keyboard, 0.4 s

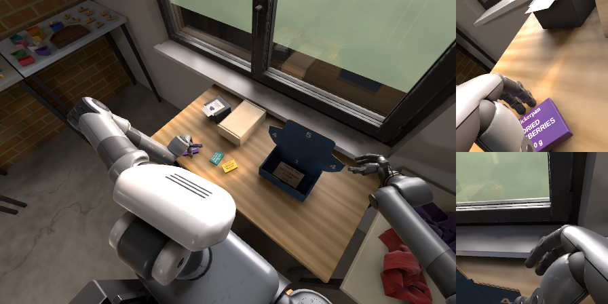R 424 717 356, -52 74 43, 74 14 65, 40, tips 17 18 123, 26 75 124, 6 75 124, -15 75 121. L -272 925 587, 1 100 -1, 22 -1 -98, 75, tips 16 -1 124, 28 -92 125, 6 -93 125, -17 -93 121. Base. Camera 1672, -6 85 52, 100 7 0

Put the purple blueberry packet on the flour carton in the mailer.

R> x1 L> x6 thumb 0 -4 0 index 0 4 0 middle 0 5 0 ring 0 5 0
